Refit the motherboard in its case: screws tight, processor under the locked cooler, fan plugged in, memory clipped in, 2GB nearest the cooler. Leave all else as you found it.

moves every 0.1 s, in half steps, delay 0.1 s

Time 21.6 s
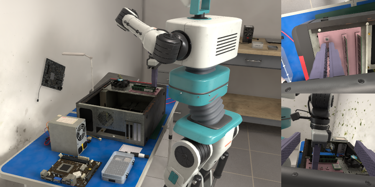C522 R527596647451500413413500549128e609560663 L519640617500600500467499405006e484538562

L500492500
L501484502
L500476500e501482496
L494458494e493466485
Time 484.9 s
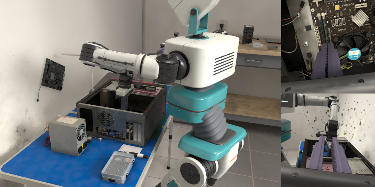C522 R527596647451500413413500549016e619577662 L477669582495600501467500406002e449568522

L501506502
L500504500502498499500
hold
L499504498
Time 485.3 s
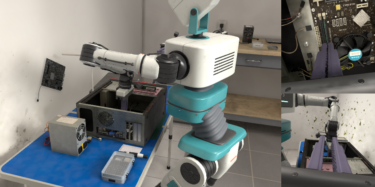C522 R527596647451500413413500549016e619577662 L478670582495600502467500406002e450569522

hold
L499504496
hold
L498506494
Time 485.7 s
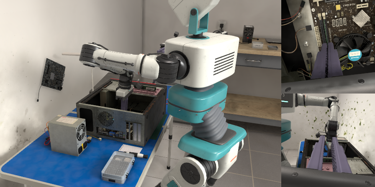C522 R527596647451500413413500549016e619577662 L478670582495600502467501405002e449569521

hold
L496506495
L498506499498502501500
L499508502498502499500
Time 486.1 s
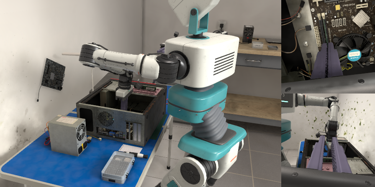C522 R527596647451500413413500549016e619577662 L477670582496600503467501405002e449569521

L499508504498500499500
L501508502498500499500
L500506500499500498500
L499506498
